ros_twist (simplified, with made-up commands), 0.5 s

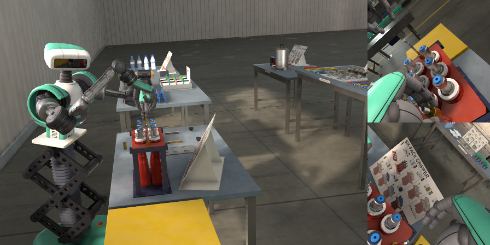R 565 -288 410, 0 -1 -100, 84 54 -1, 32, tips 15 23 124, 23 70 125, 7 70 126, -10 40 66, -22 39 60. L 495 -65 312, 0 0 -100, -30 95 0, 10, tips 15 -32 124, 24 -58 125, 6 -57 125, -10 -43 56, -22 -42 51. Base. Camera 1014 -1834 799, -17 94 -28, 99 16 -5

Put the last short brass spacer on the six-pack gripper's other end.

right_twist: {linear: {x: 0.000, y: 0.000, z: 0.000}, angular: {x: 0.00, y: 0.00, z: 0.00}}
right_gripper: {position: 0.032}
right_thumb: {thumb_x: 0.000, thumb_y: 0.000, thumb_z: 0.000}
right_index: {index_x: 0.000, index_y: 0.000, index_z: 0.000}
right_middle: {middle_x: 0.000, middle_y: 0.000, middle_z: 0.000}
right_ring: {ring_x: 0.000, ring_y: 0.000, ring_z: 0.000}
right_little: {little_x: 0.000, little_y: 0.000, little_z: 0.000}
left_twist: {linear: {x: -0.001, y: 0.000, z: -0.107}, angular: {x: 0.00, y: 0.00, z: 0.00}}
left_gripper: {position: 0.000}
left_thumb: {thumb_x: 0.000, thumb_y: 0.000, thumb_z: 0.000}
left_index: {index_x: 0.000, index_y: 0.000, index_z: 0.000}
left_middle: {middle_x: 0.000, middle_y: 0.000, middle_z: 0.000}
left_ring: {ring_x: 0.000, ring_y: 0.000, ring_z: 0.000}
left_little: {little_x: 0.000, little_y: 0.000, little_z: 0.000}
cmd_vel: {linear: {x: 0.000, y: 0.000}, angular: {z: 0.000}}
